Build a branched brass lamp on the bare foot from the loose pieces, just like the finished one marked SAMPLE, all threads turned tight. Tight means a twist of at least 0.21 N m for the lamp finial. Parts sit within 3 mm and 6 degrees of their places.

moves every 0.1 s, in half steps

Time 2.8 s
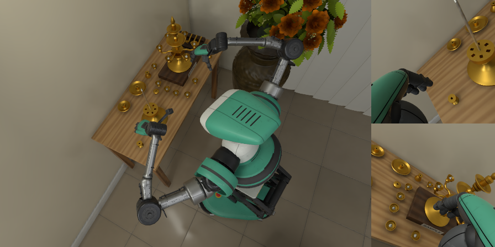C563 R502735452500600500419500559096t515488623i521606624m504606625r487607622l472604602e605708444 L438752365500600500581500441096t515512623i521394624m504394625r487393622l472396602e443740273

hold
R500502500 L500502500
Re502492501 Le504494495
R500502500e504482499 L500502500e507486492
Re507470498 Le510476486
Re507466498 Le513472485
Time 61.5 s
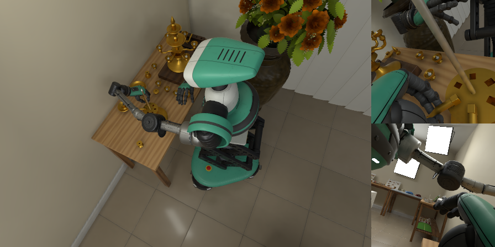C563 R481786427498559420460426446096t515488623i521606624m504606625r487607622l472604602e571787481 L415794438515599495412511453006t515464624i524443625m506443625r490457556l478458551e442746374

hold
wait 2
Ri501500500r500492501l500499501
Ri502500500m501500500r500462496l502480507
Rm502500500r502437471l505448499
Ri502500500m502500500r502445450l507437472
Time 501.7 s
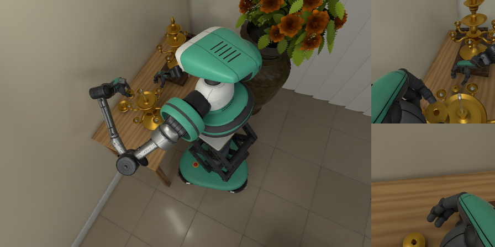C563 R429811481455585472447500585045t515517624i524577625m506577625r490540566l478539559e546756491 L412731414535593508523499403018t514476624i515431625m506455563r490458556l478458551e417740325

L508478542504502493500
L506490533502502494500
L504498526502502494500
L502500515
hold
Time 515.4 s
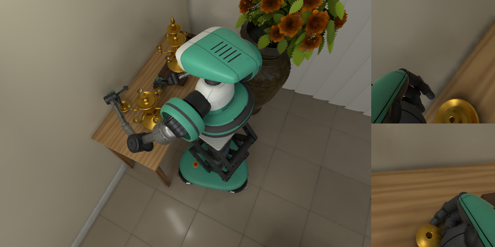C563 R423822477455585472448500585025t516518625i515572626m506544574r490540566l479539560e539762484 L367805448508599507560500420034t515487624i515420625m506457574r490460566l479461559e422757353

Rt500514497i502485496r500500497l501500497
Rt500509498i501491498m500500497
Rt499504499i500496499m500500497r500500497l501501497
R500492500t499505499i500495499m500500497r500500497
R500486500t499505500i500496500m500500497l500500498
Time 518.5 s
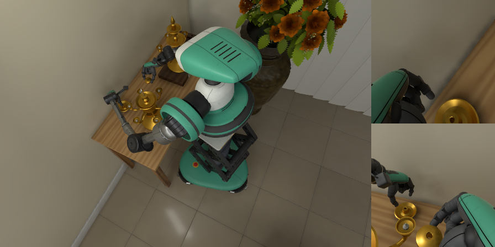C563 R422766458474585454413500550023t515520624i515570625m506545563r490543556l478542551e535739500 L367805449508599506560500420034t515487624i515420625m506457574r490460566l479461559e422757353

R494402444500462500500
R496406444500462500500
R496410444500464500500
R496418451498466499500e457460497
R496426453498468499500
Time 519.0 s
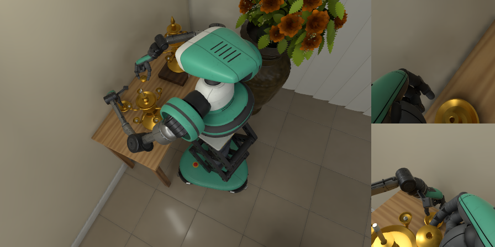C563 R422746446488585449403500523023t515520624i515570625m506545563r490543556l478542551e525730501 L367805449508599506560500420034t515487624i515420625m506457574r490460566l479461559e422757353

R496436459500470500500
R499448464500474500500
R498460472500478500500
R498472479498482499500
R498484485500486500500
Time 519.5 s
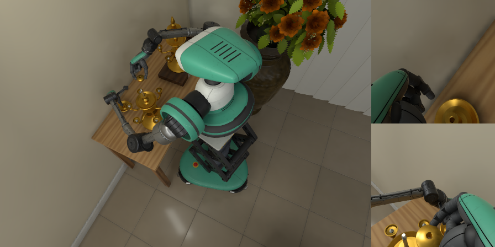C563 R422733437500585447400500501023t515520624i515570625m506545563r490543556l478542551e517724498 L367805449508599506560500420034t515487624i515420625m506457574r490460566l479461559e422757353

R499496491500490500500
R499502496500494500500
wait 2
R502498501
hold
R501498496
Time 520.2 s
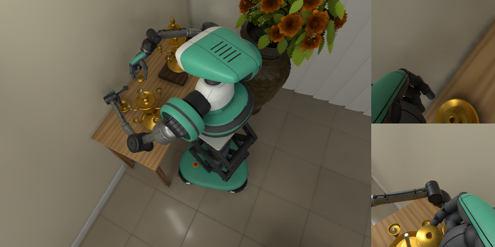C563 R422733436502585447400500497023t515520624i515570625m506545563r490543556l478542551e516725498 L367805449508599506560500420034t515487624i515420625m506457574r490460566l479461559e422757353

R500500479
R500502460
R498504451499498502500
R498506453
R500510466
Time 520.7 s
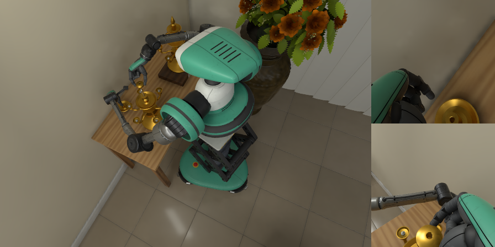C563 R421734428502585447400500496023t515520624i515570625m506545563r490543556l478542551e512725495 L367805448508599506560500420034t515487624i515420625m506457574r490460566l479461559e422757353

R500512479
R501516490
R501516496
R500516500t502512498
R499516502
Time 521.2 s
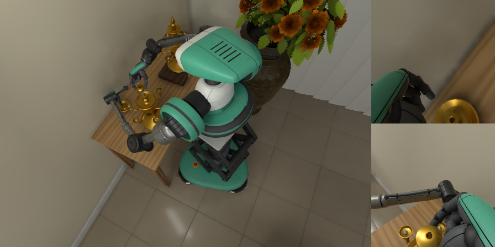C563 R421739425502585447400500496023t516520624i515570625m506545563r490543556l478542551e512727495 L367805449508599506560500420034t515487624i515420625m506457574r490460566l479461559e422757353

R500518500
R502516501
hold
hold
hold
R501518498
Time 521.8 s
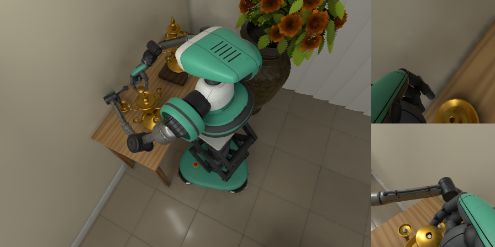C563 R421742425502585447400500496023t516519624i515570625m506545563r490543556l478542551e513729495 L367805449508599506560500420034t515487624i515420625m506457574r490460566l479461559e422757353

R501536498e506510502
R500548500
R500542500
R500536500
R502526501
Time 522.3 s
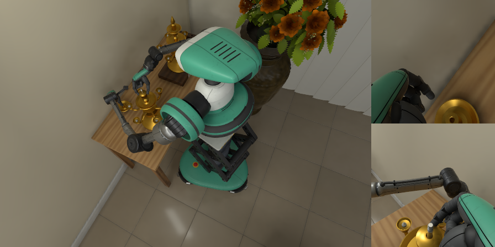C563 R421752425502585447400500496023t516519624i515570625m506545563r490543556l478542551e515733495 L367805449508599506560500420034t515487624i515420625m506457574r490460566l479461559e422757353

R502516501
hold
hold
hold
Lt500503500i501496501m500500504
Lt500510501i503488502m499498521
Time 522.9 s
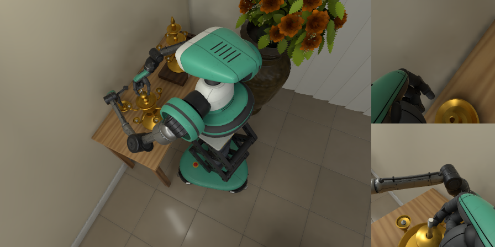C563 R421754425502585447400500496023t516519624i515570625m506545563r490543556l478542551e515734494 L367805448508599506560500420035t515487624i515419625m506457575r490460566l479461559e422757353

Lt500519500i505480500m498478542
Lt501521499i506480498m500445545
Lt501516498i506487498m501446530
Lm502458510
Lt500503499m501481500
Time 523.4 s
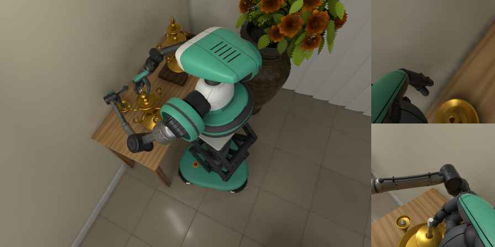C563 R421754425502585447400500496023t516519624i515570625m506545563r490543556l478542551e515734494 L367805449508599506560500420096t515512623i523394624m506402626r490460566l479461559e422757353

Li501500500
R501500498t501510499i501490498 Lt500498501i500502501m500503500
Rt500503500i500496500 Lt500492501i500508501m500511500
Rt500499500i500501500 Lt500487501i500512501m500512500
Rt500499500i500501500 Lt500487501i500512500m500512500
